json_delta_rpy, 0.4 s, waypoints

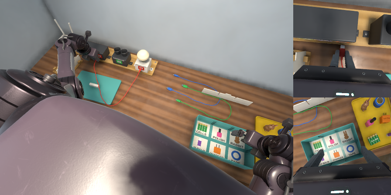R 425 -230 168, 34 0 -94, 0 -100 0, 110. L 459 667 56, 34 8 -94, 24 -97 0, 16. Base. Head 34 62. Camera 107 39 747, 39 26 -88, 56 -83 0

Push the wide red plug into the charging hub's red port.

{"right": {"position": {"x": 0.4, "y": 0.0, "z": -0.2}}, "left": {"position": {"x": 10.4, "y": 3.6, "z": -0.6}, "grip": 0.00}, "base": {"forward": -0.1, "left": 0.0, "turn_left": 0.0}, "head": {"pan": -0.1, "tilt": 0.0}}
